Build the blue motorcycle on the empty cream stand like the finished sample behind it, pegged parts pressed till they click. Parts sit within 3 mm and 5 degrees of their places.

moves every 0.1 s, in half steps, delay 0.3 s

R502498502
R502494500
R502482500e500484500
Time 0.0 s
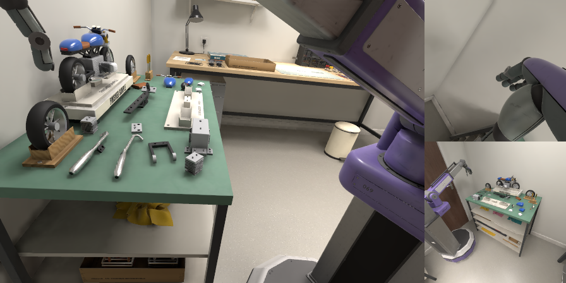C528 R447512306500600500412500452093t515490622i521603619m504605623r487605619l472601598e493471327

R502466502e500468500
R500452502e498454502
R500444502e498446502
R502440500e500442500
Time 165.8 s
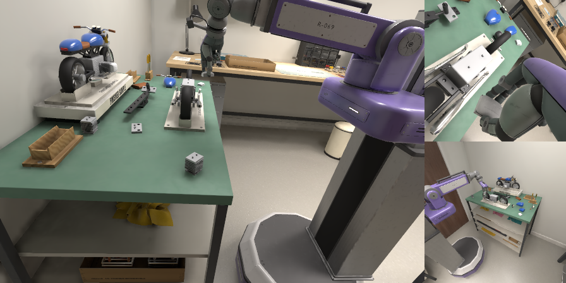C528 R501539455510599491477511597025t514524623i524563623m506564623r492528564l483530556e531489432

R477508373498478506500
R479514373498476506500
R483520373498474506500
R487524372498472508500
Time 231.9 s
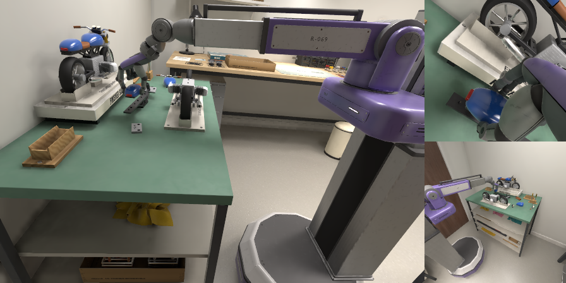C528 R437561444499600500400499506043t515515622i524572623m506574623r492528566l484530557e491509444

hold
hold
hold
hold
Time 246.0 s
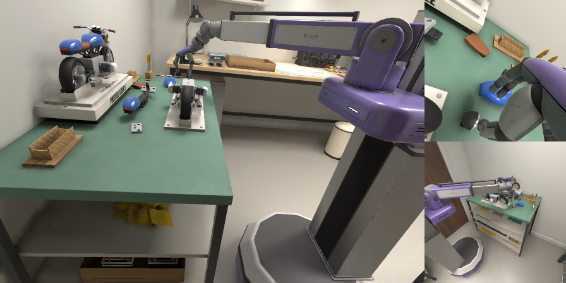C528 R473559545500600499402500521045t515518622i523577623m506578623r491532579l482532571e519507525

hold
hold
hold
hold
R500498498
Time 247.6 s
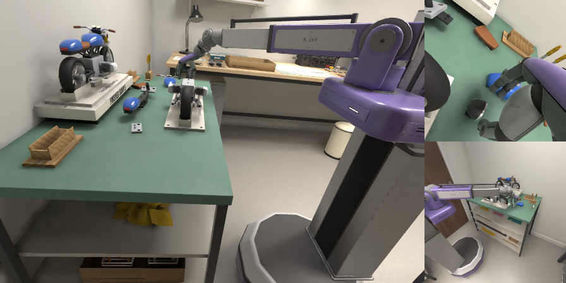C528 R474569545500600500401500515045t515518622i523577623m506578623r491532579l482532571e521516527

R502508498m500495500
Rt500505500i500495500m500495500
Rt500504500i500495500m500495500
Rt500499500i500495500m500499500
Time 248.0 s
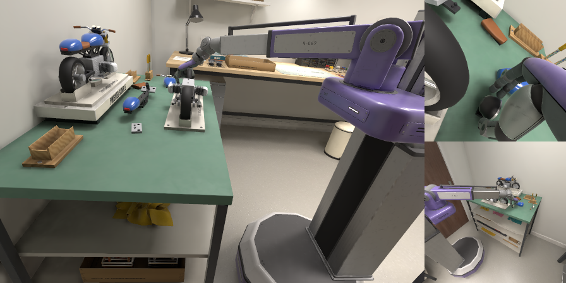C528 R474576544500600500401500515040t515521622i523576623m506576623r491532579l482532571e520522526

Ri500495500
Ri500495500
Rt500505499i500499500m500497499
Rt501511498i500498500m500495499r500499497l501499498
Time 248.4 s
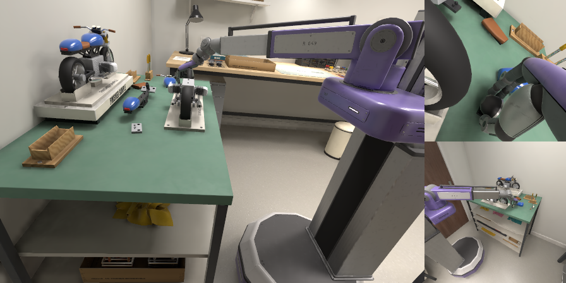C528 R474577544500600500401500515032t515524623i523569623m506572623r491532579l482532571e520522526

Rr500499496l501499496
Rt501510498i500497499m500495499l502499496
Rt501510497i499495498m500494498r500499496l502499496
Rt501511497m500493498r500499496l502500496
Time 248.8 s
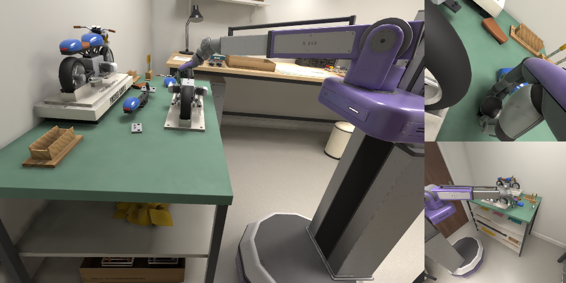C528 R474577544500600500401500515031t515524622i524568623m506571623r491532578l482532570e520522526

Ri499495499r500499496l501499496
Rr500499496l501499496
R500488500r500499496l501499496
R498470498t501512497r500499496
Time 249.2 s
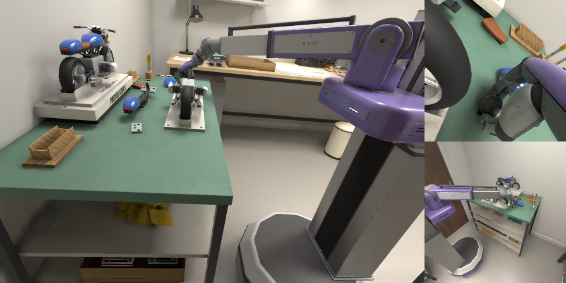C528 R474577544500600500401500515029t515525622i524567623m507571623r491530574l483531565e520522526

R486452489500498502500r500499496l500500498
R465442473500494502500m499493498r500499496
R444438458500494500500t501513496i499494499r500500496l500501499
R430440443500492500500r500500496l500501499
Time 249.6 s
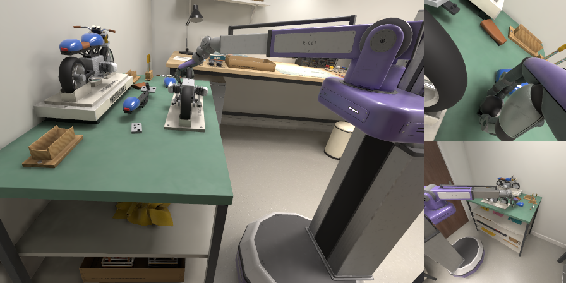C528 R474574544500600500401500515029t515525622i523567623m507571623r492529570l484530560e520520526

R423448431500494500500m500492498l500501499
R421460423500494500500r500500497
R421478419500494500500r500500497
R420492415502494500500
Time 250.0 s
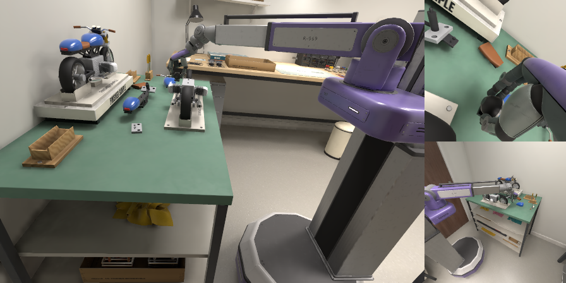C528 R463562536499600501401499511029t516526622i523568623m506571623r492529566l483530558e511510521

R431504421502496500500t501514496
R445514434502496502500i500493499m500491497
R464524457t501515496
R483530479500498500500
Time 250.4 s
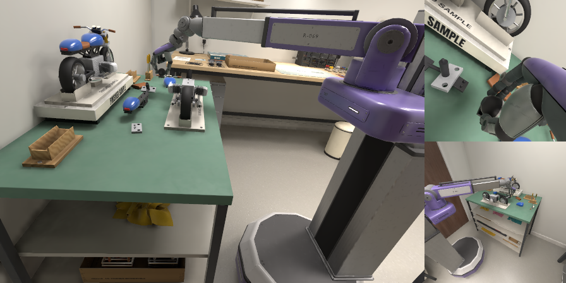C528 R447557519500600501400500507029t516525622i523567623m506571623r492529564l483531557e496506507

R498526494
R502512500
hold
hold
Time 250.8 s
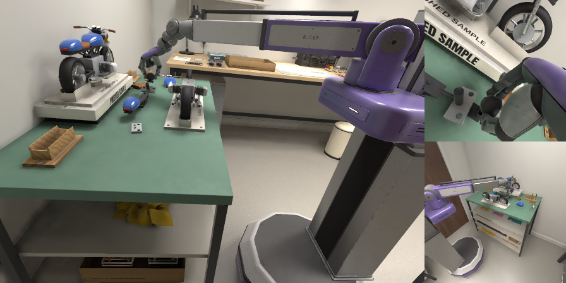C528 R438562509500600502400500505029t515525622i524567623m506571623r492529564l483531556e488510499

hold
hold
hold
R502496500
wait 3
R502500502500500502500
R502502504
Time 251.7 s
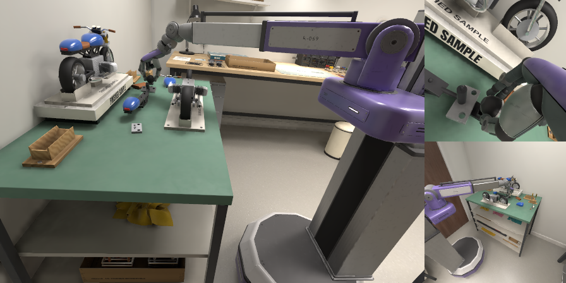C528 R438564509500600502400500505029t515525622i524567623m506571623r492529564l483531556e488511499

R502506504500500502500
R502506502
R502506500
R502506500
R502508500
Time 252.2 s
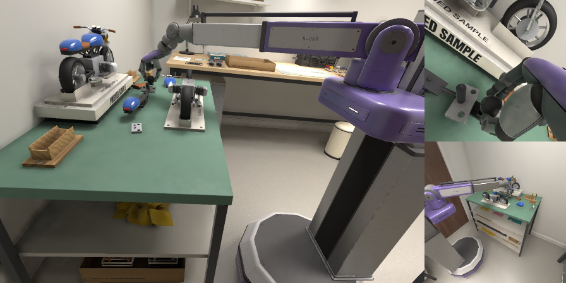C528 R438565510499600502400499505029t515525622i524567623m506571623r492529564l483531556e489512500

R502506500
R502504500
hold
hold
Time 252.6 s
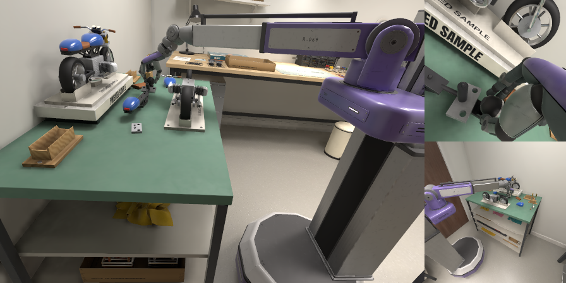C528 R438566510499600502400499505029t515525622i524567623m506571623r492529564l483531556e489514500

hold
Rt500508498i499497499m500496499r500500499
Rt499500500i500499500m500501500r500500501l500500501
Rt500499500i500501500r499500500l500500499
Rr500500499l501500500
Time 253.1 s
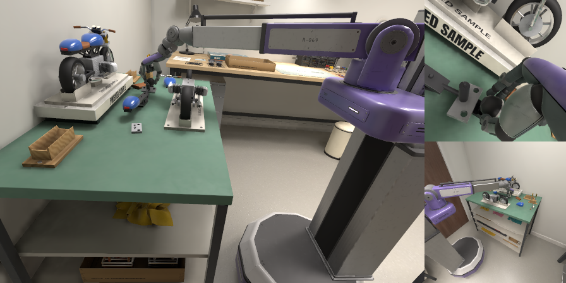C528 R438567510499600502400499505029t515525622i524567623m506571623r492529564l483531556e489514500

Rt501499500i500501500m500501500r500500499l501500500
Ri500502500
Rt500495500i500505500m500505500r500500501l500500501
Ri500507500r500501506l499500505
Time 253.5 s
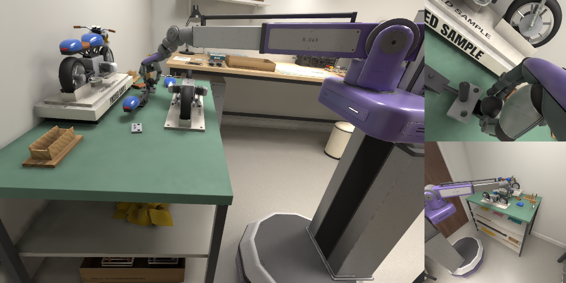C528 R438567510499600502400499505032t515523622i524568623m507572623r492529564l483531556e489514500

Rt500497500m500503500l500501510
Rt500499500m500499500l500500507
Rr499501504l500501505
Rm500499500r499501503
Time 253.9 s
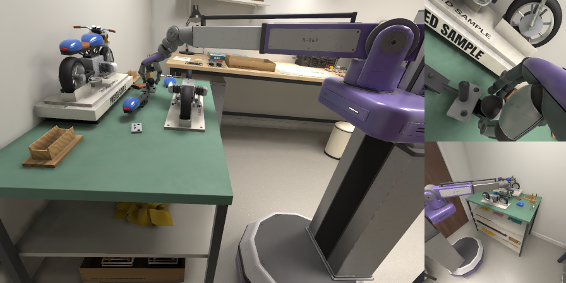C528 R438567510499600502400499505041t515520622i524574623m507577623r492529568l482531559e489515500

R502486500r499501503l500501502
R504468500r500501503l500501502
R508458498504498500500t500498500i500503500m500503500r500501503l500501502
R514456497508498500500t500494500i500506500m500506500r500501503l500501502
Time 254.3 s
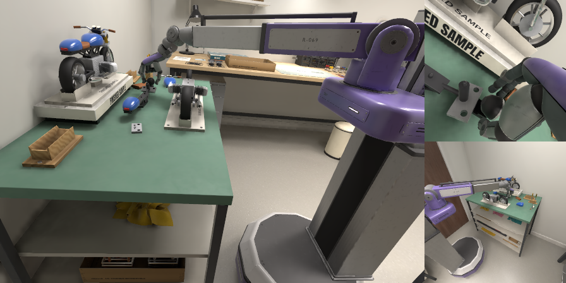C528 R438567510499600502400499505042t515519622i524576623m507575623r492530573l482532565e489514500

R522464497514496499500i500506500m500507500r500500503l500500504
R534476497520496499500t500495500
R536492495522498497500m500502500r500500501
R532506495518500497500
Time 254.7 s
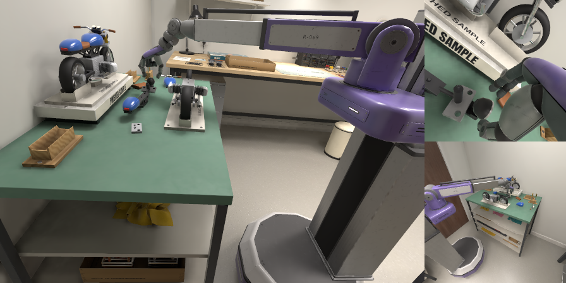C528 R440559510499600506400499504048t515516622i524579623m507579623r491531577l482533567e490508499

R520518499
R512524506498500500500
R504522512488500500500
R503520516484500501500
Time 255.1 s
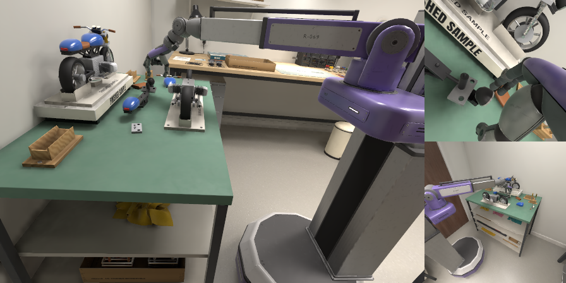C528 R446559510500598519400500502055t515513622i524582623m507583623r491531578l482532570e496507493

R501518518480500501500
R503516518480500501500
R501516516480500501500
R503518514480500501500
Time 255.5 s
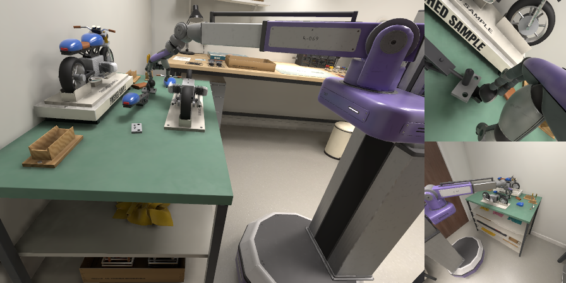C528 R447564512500599511400500502055t515513622i524582623m507583623r491531578l482532570e497511497

R502520512482500501500
R502520506486500501500
R502518500492500500500
R502520494
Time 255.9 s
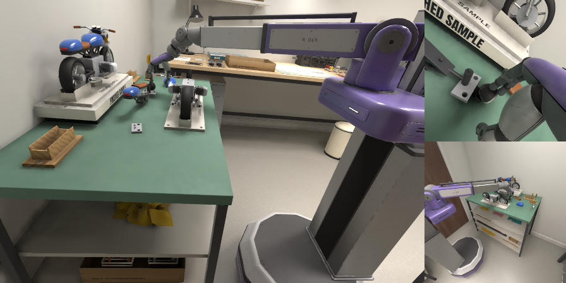C528 R447568515500600497400500502055t515513622i524582623m507583623r491531578l482532570e497514506

R502524492
R502528490i499501500
R500530490
hold
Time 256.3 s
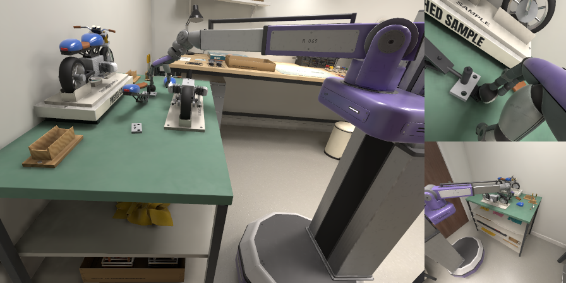C528 R447570515498600492400498503054t515513622i524582623m506582622r491531578l482532570e497517509

R500530492
Ri500501500
hold
Rm502500502
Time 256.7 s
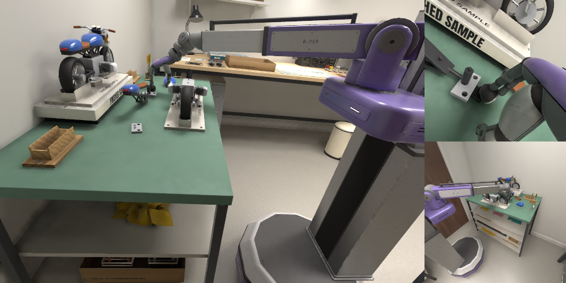C528 R447570515495600492400496503055t515512622i523582623m505582622r491531578l482532570e498519509

Ri501501500
hold
hold
Rm502500502
hold
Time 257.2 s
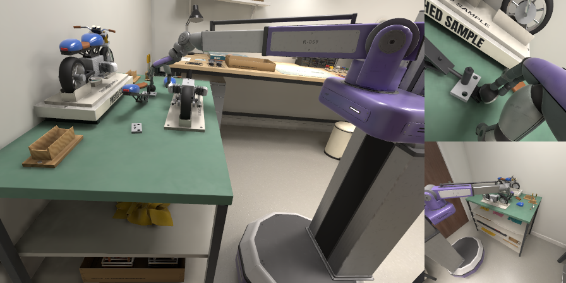C528 R447570515495600492400495503055t515512622i523583623m505583622r491531578l482532570e498519508

Ri500499500
hold
R500526494m502496501
hold
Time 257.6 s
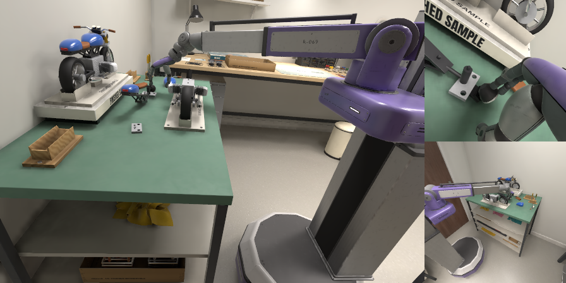C528 R447571515495600492400495503057t515512622i524584623m506585623r491531578l482532570e498519508

Ri499498500m502493500
Ri499498500
Rm501491499
Ri499497500
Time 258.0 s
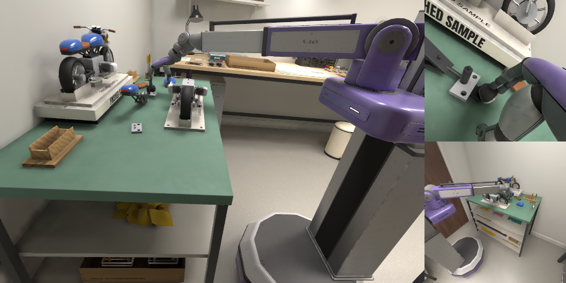C528 R447571514495600492400496503058t515512622i524584623m507587624r491531578l482532570e498519508

Rm501490498
R502518498m501489498
R502506504
R502492506504498492500m501489498
R504482502508498492500m500489499
R504476494514500493500m500494499
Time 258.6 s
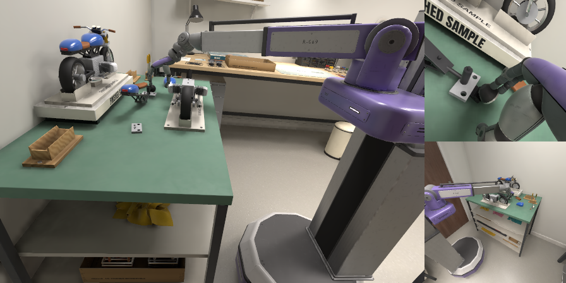C528 R447571514496600491400496503057t515512622i524583622m507586624r491531578l482532570e498519509

R502474488518500497500i500501501m499504501
R499476484522500499500m499507501
R499478482522500499500i500501500m499507501
R501478482522500499500
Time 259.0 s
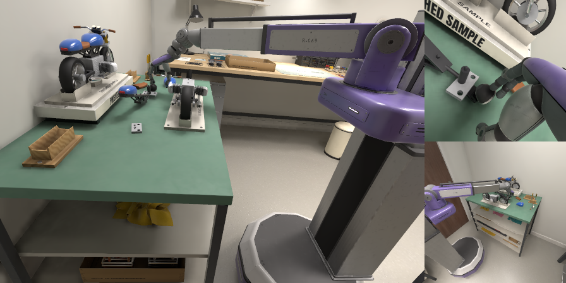C528 R447568515499600496400500502050t515513622i523581623m507575622r491531578l482532570e497515507

R501476480522500499500
R501474482520500499500m500501500
R502472488512500500500
R502476494506500500500
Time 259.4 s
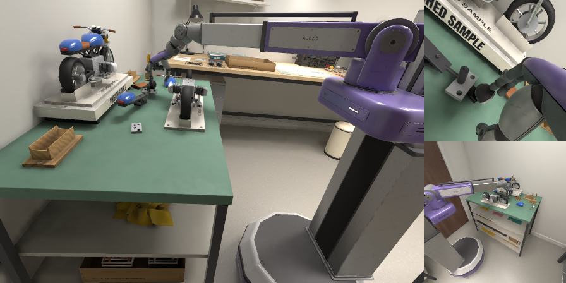C528 R447563512500599511400500502054t515513622i523582623m506582623r491531578l482532570e497511498

hold
hold
hold
hold
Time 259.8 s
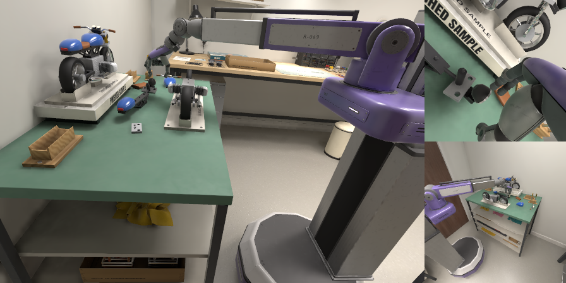C528 R447558510500598521400500502055t515512622i523582623m506582623r491531578l482532570e497507491

R500492500498508502500
R500486500496516504500t500502500i500498500m500498500
R498486500496526508500t500505500i500495500m500495500
R496492500496534508500t500505500m500495500
R496494498494538510500i500495500m500495500
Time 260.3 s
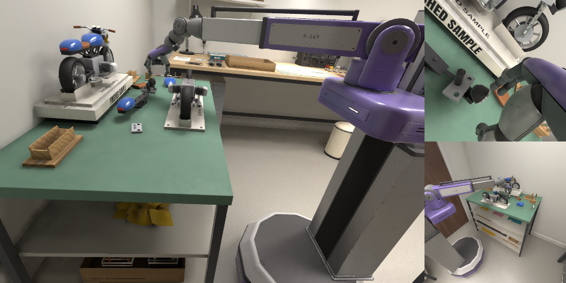C528 R447557510500598521400499504055t515512622i523582623m506583623r491531578l482532570e497506491

R494496498494542510500i500495500m500495500
R496496498494544508500i500495500m500495500
R496496498494546508500t500501500i500495500m500495500
R496496498494548508500t500502500i500495500m500495500
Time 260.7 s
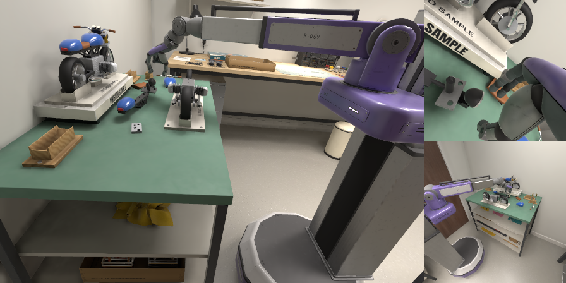C528 R446556510499599517404494526046t515517622i523577623m506578623r491531578l482532570e497506487

R494498498496548508500t500504500i500495500m500495500
R494498498496550508500t500505500i500495500m500495500
R496498498496550506500t500505500i500495500m500495500
R496498500496552506500t500505500i500495500m500495500
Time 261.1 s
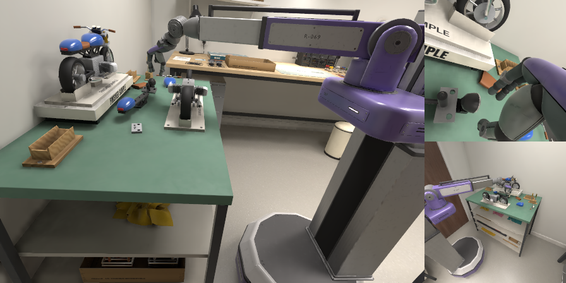C528 R445555509498599513418491556038t515518622i523571623m506571623r491531578l482532570e494506481

R494500498498552506500t500505500i500495500m500495500
R496500498498550504500t500506500i500494499m500495500
R496500498498548504500t499506500i500495499m500495500
R494500498498546504500t499506500i500496499m500495500
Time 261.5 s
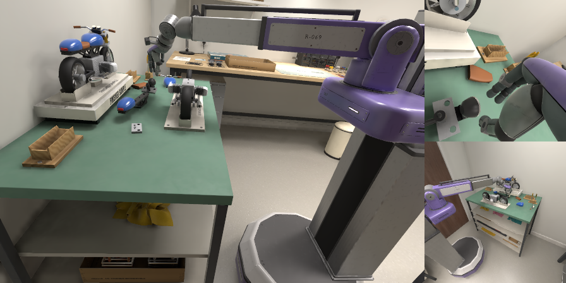C528 R443555509497599511444489582027t515524622i523565623m506565623r491531578l482532570e487507475

R494500498500544502500t500506500i500499500m500495500
R494502498502540502500t500506500m500495500
R494504498504538500500t500506500m500494500
R494506498508532498500t500506500i500498500m500495500
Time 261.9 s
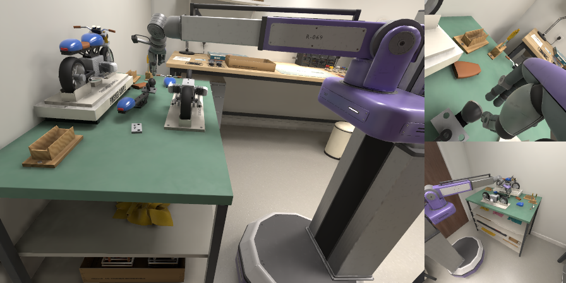C528 R442556509498599511476489596014t515530622i523559622m506559623r491531578l482532570e478507471

R494510496510526496500t500506500i500496499
R496518498506516498500t500506500i500496499
R500524502500506500500t500505500i500496499
R502524510490500500500i500497499
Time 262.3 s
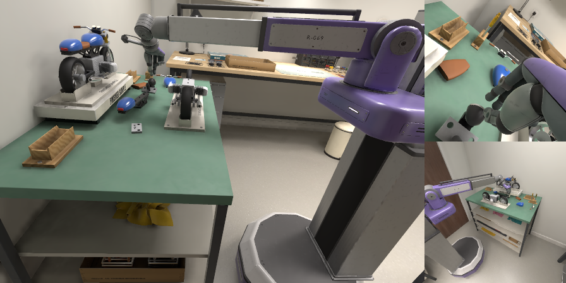C528 R441557508500599514503486599004t515537622i523559622m506553623r491531578l482532570e468509468

R505520516484500501500i500497499
R505518520480500503500t500505498i500499500m500497499r500500498l501500500
R505518518478500503500t500506497m500497498r500499496l501500497
R505518518478500503500l501499496
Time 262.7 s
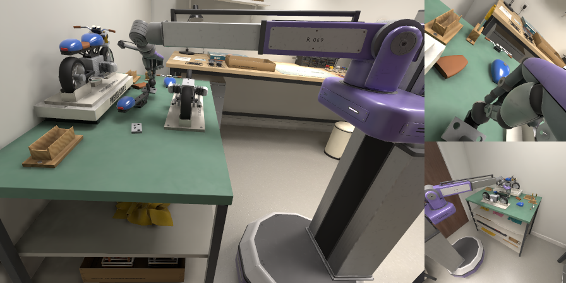C528 R440561509502599514509486599000t515542623i524554621m506552623r491531578l482532570e464513468

R503518516478500503500t500505498r500499496
R503520514480500503500m499497499r500499496l501499497
R502520508484500503500r500499496l501500498
R504518500r500499496
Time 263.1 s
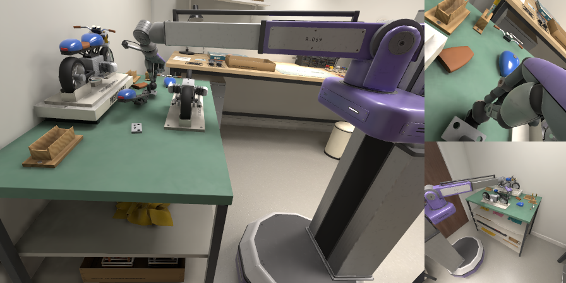C528 R440566512501600499510501600000t515544622i524554621m507552623r492531576l482532568e465513477

R504520496t501507497i499498499m500496498
R502528492t501512495i499495499m500493497r500500497l501500499
R500532492t501515493i498494498m499492496r500499496l501500497
R500534494498500498500t501514494r500499496l501500496
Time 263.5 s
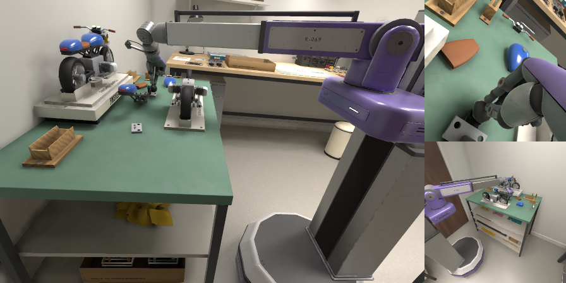C528 R441569514500599488510512599000t515544622i524554621m506552623r492530572l483531564e465514483

Rr500499496l501500496
Rr500499496l501500497
hold
Rr500500497l500500498
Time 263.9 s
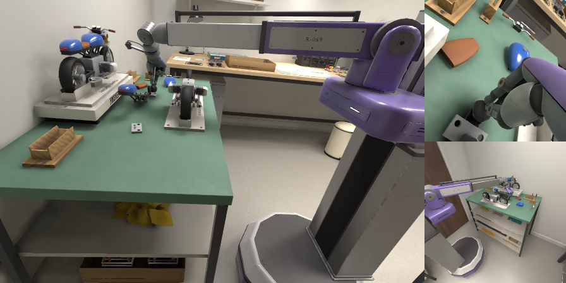C528 R441569513499599488509512599000t516546621i523553621m506551622r492529569l483531561e465514483

hold
R500534498
R500536496r500501498
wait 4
R500538498
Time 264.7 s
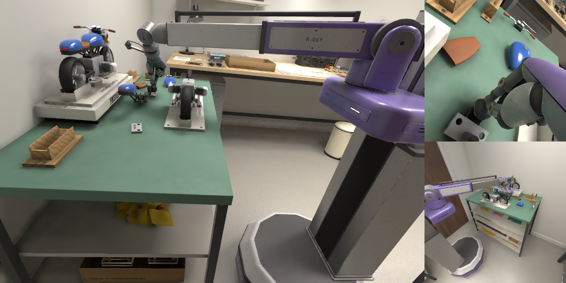C528 R441569512499599488509512599000t516547620i523554621m505550622r492529564l483531557e465514483

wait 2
R500524502
R502508506
R502496506506500498500
R502484500512500498500
R500476492518500499500i499494498
R499472486522500499500
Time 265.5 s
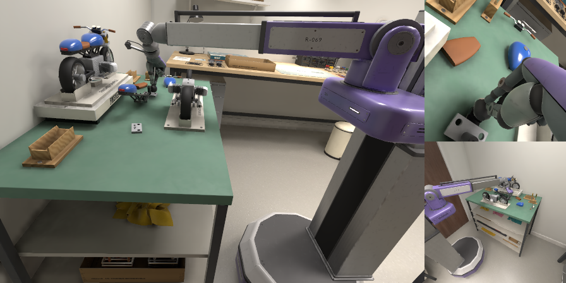C528 R441569513500599488509512599000t516546621i523554621m505550622r492529564l483531557e465514483

R499474482524500497500
R499476480524500497500
R499476480524500497500
R501472480522498499500
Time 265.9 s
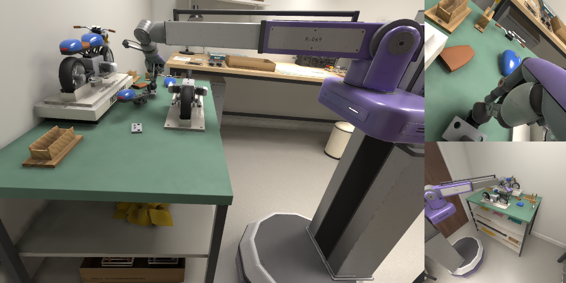C528 R440565512501600501509499600000t516546621i523553621m505550622r492529564l483531557e465513477

R501468478514492499500t500504498i500499499m501498499r500499497l501500498
R501466472504482500500t499501499i500501500m501500500r499500499l501500500
R500472458498464498500t499495500i501505501m500506501r499500503l500500502
R500482446496448496500t499484501i501514502m500516501r499501506l500500509
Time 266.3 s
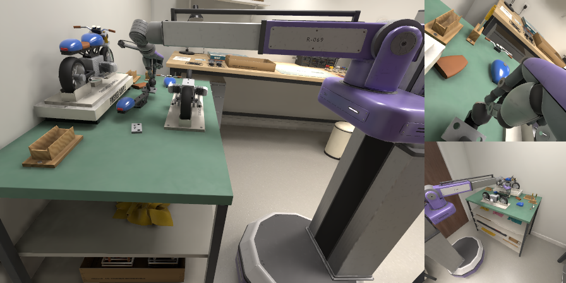C528 R440560508502599516508483598000t516546621i523553621m505550622r492529564l483531557e464513467

R502492442494436496500t499476501i501518502m500522501r499502512l500500510
R502498446494432496500i500516501m500519500r500501508l500501512
R502502452494430496500r500501504
R502506456492432496500r500501503
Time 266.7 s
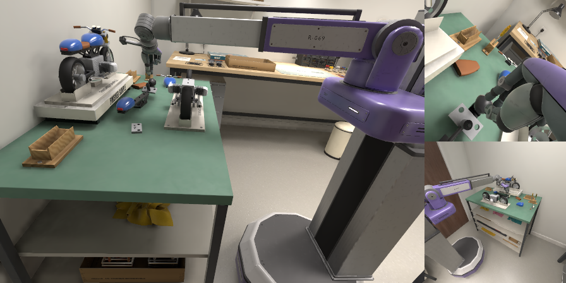C528 R439555499500599516480484597009t515537622i525562623m506560623r492529568l482531560e472508460

R502508460492432494500i499500500m500501500r500501503
R500508460492430494500l500501502
R500510460492430496500
R500510462490432496500
